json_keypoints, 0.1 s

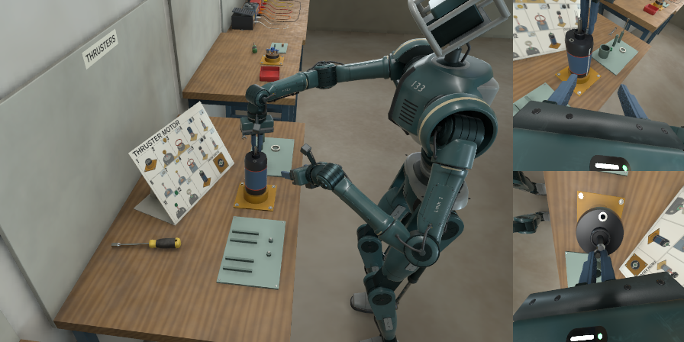R 586 -64 204, 1 0 -100, 96 30 1, 9. L 445 77 215, 44 -75 -50, -87 -50 -1, 75. Base. Camera 489 1115 990, 7 -80 -60, -100 -8 0
{"right": {"points": [585.8, -64.4, 324.2, 572.5, -68.7, 204.1, 600.5, -60.0, 204.2]}, "left": {"points": [393.0, 167.0, 274.7, 404.2, 53.1, 214.9, 486.7, 100.9, 215.4]}, "base": [0.0, 0.0, 0.000]}

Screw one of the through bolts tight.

{"right": {"points": [582.9, -64.4, 324.2, 570.1, -62.5, 204.1, 596.8, -66.6, 204.2]}, "left": {"points": [392.5, 166.8, 275.0, 403.8, 53.0, 215.1, 486.3, 100.8, 215.7]}, "base": [0.0, -0.1, 0.000]}
